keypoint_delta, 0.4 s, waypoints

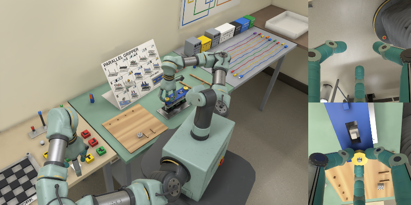R 101 1010 1139, 0 100 0, -1 0 -100, 21, tips 0 -18 146, 16 9 146, -17 9 146. L -263 832 562, 0 100 0, 55 0 84, 50, tips 0 33 147, 29 -16 147, -29 -17 146. Base. Camera 1130, 2 67 74, 100 -3 0

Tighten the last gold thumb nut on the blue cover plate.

R500499500526500470478500531t500516492i480488488m521488488 L500500500503500503498500496t500500500i500500500m500500500 B500500500
